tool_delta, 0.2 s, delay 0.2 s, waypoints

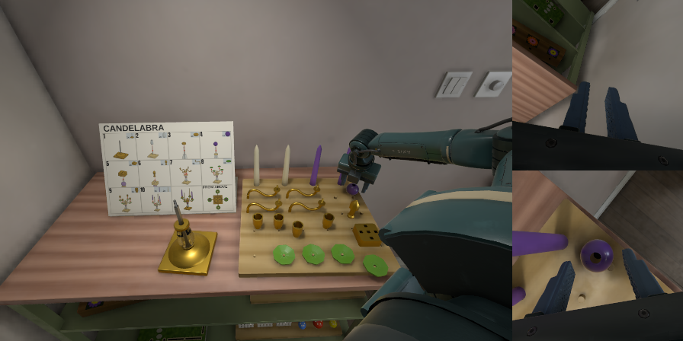R 330 502 578, 20 94 28, 81 0 -59, 57. L -493 331 -12, -22 94 28, -80 0 -61, 20. Base. Head -35 37. Camera 566, 0 61 80, 100 0 0

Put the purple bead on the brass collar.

R500500525500500500500 L500500500500501500500 B500500500 E503501
